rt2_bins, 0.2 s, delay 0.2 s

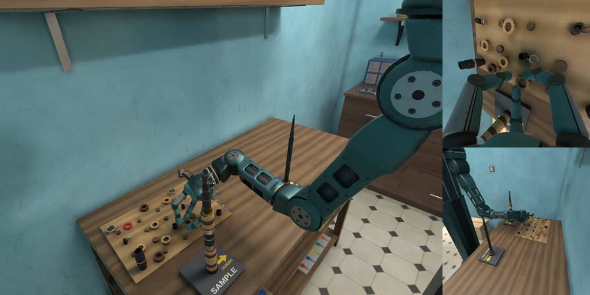R 543 88 59, 18 52 -83, -48 -69 -54, 26, tips 0 -18 150, 20 12 152, -20 12 152. Base. Camera 110 446 625, 53 -69 -49, -80 -60 -3

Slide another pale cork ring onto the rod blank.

0 126 121 141 128 128 128 235 128 128 128 128 128 128 128 128 128 128 128 128
